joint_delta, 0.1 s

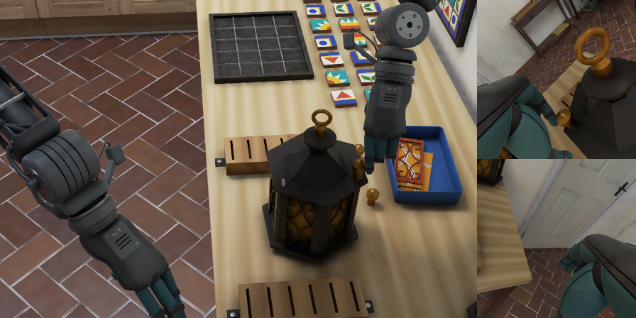R joints -45 15 0 119 13 -35 -4, 265 -259 1005, 1 0 -100, 98 17 1, 96, tips 15 -12 123, 21 106 124, 4 106 125, -13 107 122. L joints 53 61 -121 113 161 21 -106, 279 195 1000, 1 0 -100, -60 80 -1, 23, tips 15 -21 124, 15 -74 125, 6 -44 74, -10 -40 66. Torso joints 701. Base. Camera 733 -499 1752, -55 47 -69, 65 76 0

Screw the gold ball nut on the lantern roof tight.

R497501501501500501500500 L479491502516486529505499t500500500i500502500m500500500r500500500 B500500500
